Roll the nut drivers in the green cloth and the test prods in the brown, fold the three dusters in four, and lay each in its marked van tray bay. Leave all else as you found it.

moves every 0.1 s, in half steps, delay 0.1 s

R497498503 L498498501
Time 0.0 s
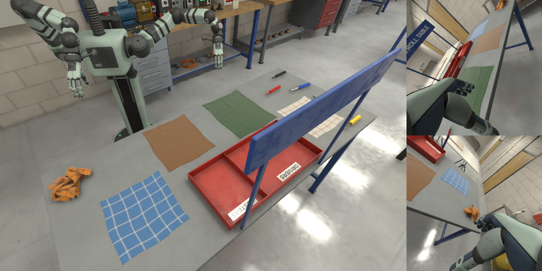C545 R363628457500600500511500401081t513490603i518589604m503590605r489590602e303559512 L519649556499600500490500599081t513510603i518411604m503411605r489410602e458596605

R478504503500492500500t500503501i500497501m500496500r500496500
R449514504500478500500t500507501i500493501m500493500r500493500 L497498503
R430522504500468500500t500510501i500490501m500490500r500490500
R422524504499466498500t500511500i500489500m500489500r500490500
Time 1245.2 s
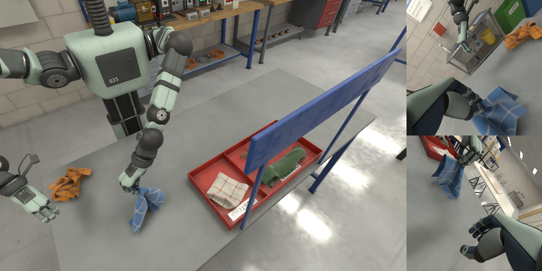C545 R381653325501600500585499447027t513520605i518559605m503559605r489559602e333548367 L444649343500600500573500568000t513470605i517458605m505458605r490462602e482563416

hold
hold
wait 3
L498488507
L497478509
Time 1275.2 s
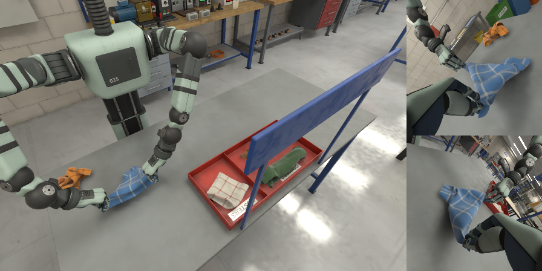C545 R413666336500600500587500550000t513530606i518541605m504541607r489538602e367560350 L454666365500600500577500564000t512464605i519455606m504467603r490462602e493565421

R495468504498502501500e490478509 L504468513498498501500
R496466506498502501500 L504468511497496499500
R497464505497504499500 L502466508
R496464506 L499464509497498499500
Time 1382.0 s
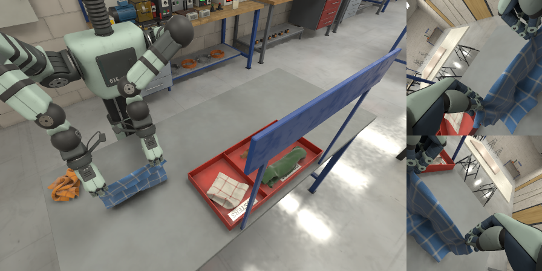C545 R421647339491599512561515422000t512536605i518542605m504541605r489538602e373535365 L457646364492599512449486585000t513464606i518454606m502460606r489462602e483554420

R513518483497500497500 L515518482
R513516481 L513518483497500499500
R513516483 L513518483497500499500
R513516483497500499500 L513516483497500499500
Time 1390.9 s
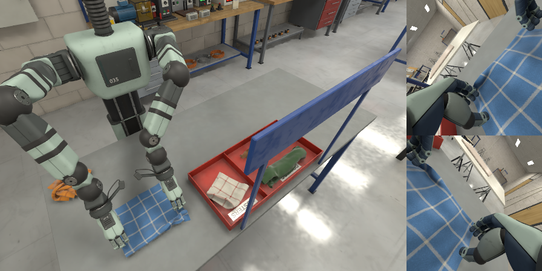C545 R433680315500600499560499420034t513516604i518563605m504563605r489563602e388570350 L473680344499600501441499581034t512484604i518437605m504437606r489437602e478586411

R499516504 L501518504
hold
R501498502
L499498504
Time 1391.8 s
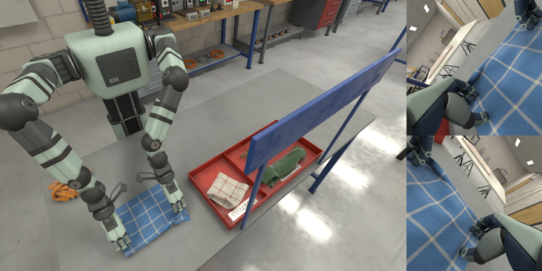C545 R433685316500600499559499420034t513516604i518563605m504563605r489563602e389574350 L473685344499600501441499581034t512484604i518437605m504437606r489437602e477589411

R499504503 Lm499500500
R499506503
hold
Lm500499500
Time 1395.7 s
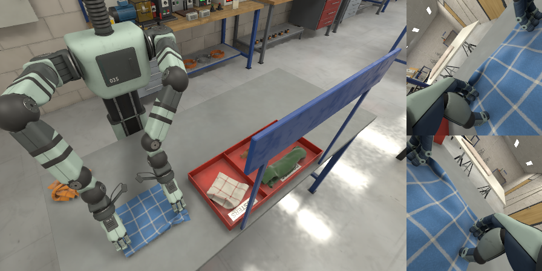C545 R433685316501600498560498420034t512515605i517562605m503562605r489563602e389575350 L473685345500600499441501581034t513484604i518438605m504437605r489437602e477590411

L499506504
R497506503t500505500i500494500m500495500r500495500 L499508504i500504500m500504500r500504500
Rt500505500i500494500m500495500r500495500 L501508504t500496500i500504500m500505500r500504500
Rt500505500i500494500m500495500r500495500 Lr500504500
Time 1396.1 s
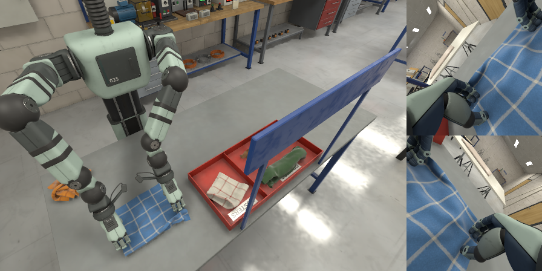C545 R433685316501600498560498420025t512520605i517557606m503557605r489558602e389575350 L472685345500600499441501581027t512482604i518442605m504442605r489441602e477590411

R499506503t500505500i500494500m500495500r500495500 L503506501t501496500i500504500m500504500r500504500
Rt500505500i500494500m500495500r500495500 Lt501496500i500504500m500504500r500504500
Rt500505500i500494500m500495500r500495500 Lt501495500m500504500r500504500
Rt500506500i500494500m500495500r500495500 L501506504i500504500m500504500r500504500
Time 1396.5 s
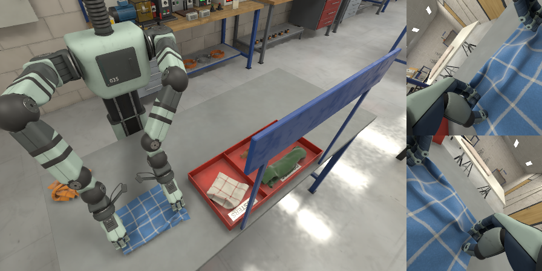C545 R433685315501600498559498420011t512526605i517550606m503550605r489551602e389575350 L472685344500600499441501581019t512480604i518447605m504448605r489447602e477590411

Rt500506499i500493499m500495500r500495500 Lt500495500i500504500m500504500r500504500
Rt500506499i500493499m500495500r500495500 Lt500495500i500504500m500504500r500504500
Rt500505500i500494499m500495500r500495500 Lt500495500i500504500m500504500r500504500
Ri500495499m500495500r500495500 Lt500495500i500504500m500504500r500504500
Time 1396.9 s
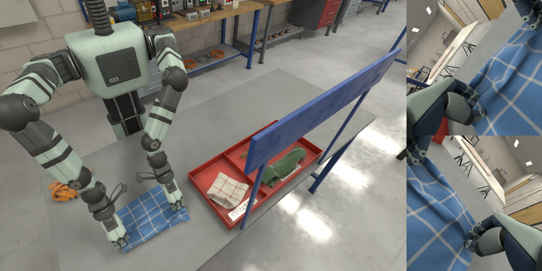C545 R433685315501600498559498420001t512531604i517544605m503545605r489546602e389575350 L472685344500600499441501581012t512476604i518451605m504452605r489451602e477590411

Rt500505500i500495499m500495500r500494500 Lt500495500i500504500m500504500r500505500
Rt500507500m500495500r500495500 Lt500494500i500505500m500504500r500505500
Rt501509497m500498499 Lt500494500i500505500m500505500r501505500
Rt502521492i499488495m501494497 Lt500493500i500505500m500505500r501505500
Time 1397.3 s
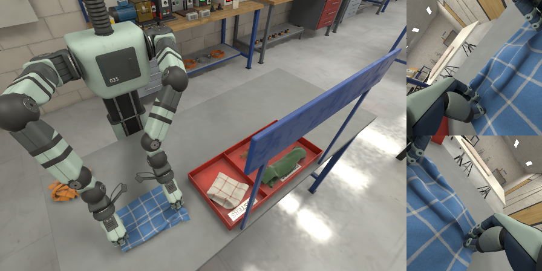C545 R433685315501600498560498420000t512532606i518543606m503542606r489539603e389574350 L472685344500600499441501581003t512472605i518456606m504457605r489457602e477590411

Rt504531485i498482492m501490495 L501506504t500498500i500505499m500505500r500504500
Rt504533484i497482491m501489495 Lt501491497m500502499r500503500
Lt502479493i499511496m500506497
Rt505533484i497482491m502490495 Lt504469486i498516492m500508495
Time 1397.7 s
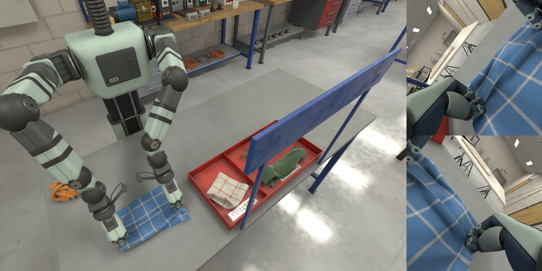C545 R433685315501600498560498420000t512534605i518541605m504541606r489538602e389575350 L472685344500600498441501581000t512471605i518458605m504459606r489461602e477590411

R499506504 Lt504468485i497517492m501509495
Lm502509495
Lt504469485i497518491
L501508504
R497504503
hold
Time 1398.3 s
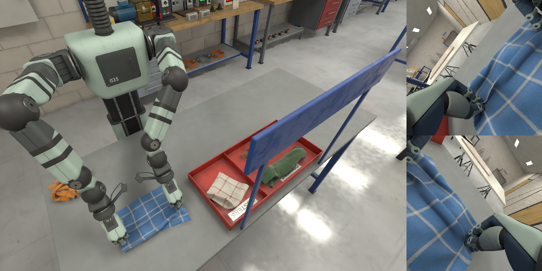C545 R433685316501600498560498420000t512534606i518542606m504542606r489538602e389574350 L472685344500600498441502581000t513468605i518458605m502460605r490462602e477590411

R499506503 L501506504
hold
R499506503
hold
hold
hold
L501508504
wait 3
R499492503 L501494504
R499478503502502499500 L501480504
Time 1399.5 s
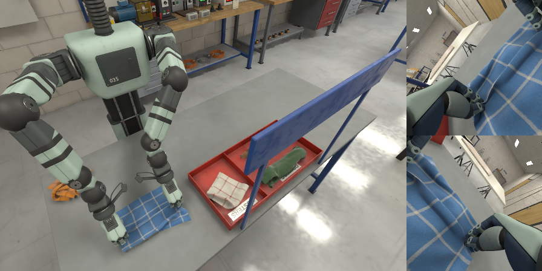C545 R433685316501600498560498420000t512534606i518542606m504542606r489538602e389574350 L472685345500600498441501581000t513468605i519458605m502460605r490462602e477590411

R499468503 L501470504499500498500
R500464506 L499464504
R499464509 L498462507502500499500
R498462507 L498462507
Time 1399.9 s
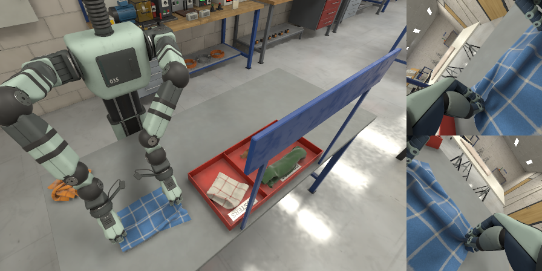C545 R433678316501600499559499419000t512534606i518542606m504542606r489538602e387567351 L472678345501600499441501581000t513468605i519458605m502460605r490462602e478584411

R497464505 L500466506
R499466504503500501500 L499466504
R499464504 L497464505501500502500
R498464507 L498464507
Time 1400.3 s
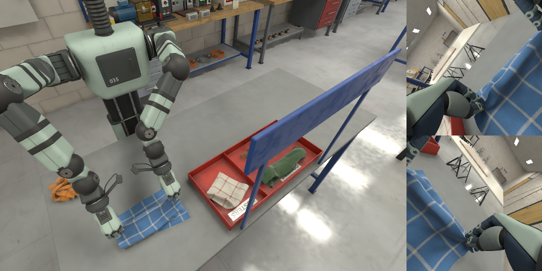C545 R432671317501600500559500419000t512534606i518542606m504542606r489538602e385562352 L472672345501600500441501581000t513468605i519458605m502460605r490462602e479579411

R498464507 L498464507
R496466508501500502500 L498466507502500499500
R495468510 L495470512
R492472515 L492472515
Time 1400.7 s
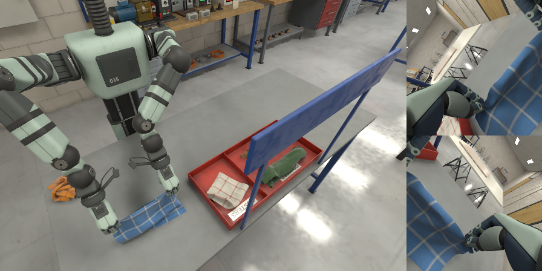C545 R432664318500600500559501419000t512534606i518542606m504542606r489538602e383556354 L471664346501600501441500581000t513468605i519458605m502460605r490462602e480573412

R491474518 L491472518
R491472518 L489474518
R491472518 L492474520
R491474518 L492474520m503509495
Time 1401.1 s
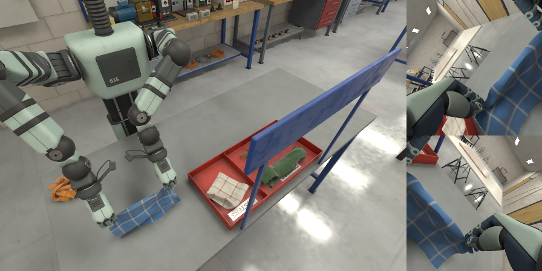C545 R429657321500600500559500419000t512534606i518542606m504542606r489538602e380549356 L469658350501600501441500581000t513468605i519458605m502460605r490462602e480567414

R491474518 L491474518
R491472518 L491474518
R489472518 L491474518
R490476520 L490474520
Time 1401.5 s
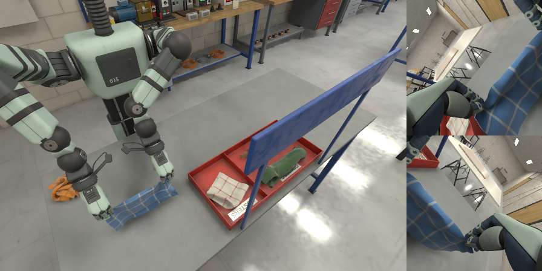C545 R427652324500600500559500419000t512534606i518542606m504542606r489538602e377544359 L467652353501600501441500581000t513468605i519458605m502460605r490462602e481562416

R487482525 L487482525501500502500
R484488528503502501500 L485490530
R483492531e484492503 L483492531503500501500
R483494531503500501500 L481494531e503496503
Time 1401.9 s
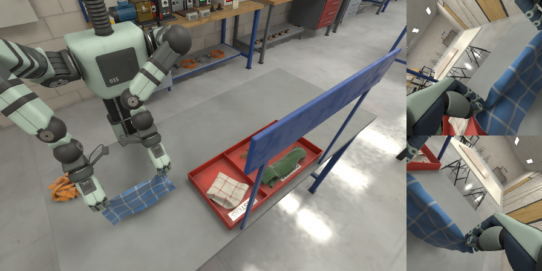C545 R424649330499600502558502419000t512534606i518542606m504542606r489538602e374541361 L463650359500600501441499581000t513468605i519458605m502460605r490462602e481559417

R483492531 L481494531503500501500
R481492531503500501500 L481494531
R483492533 L483492531503500501500
R483494533501500502500 L483492531
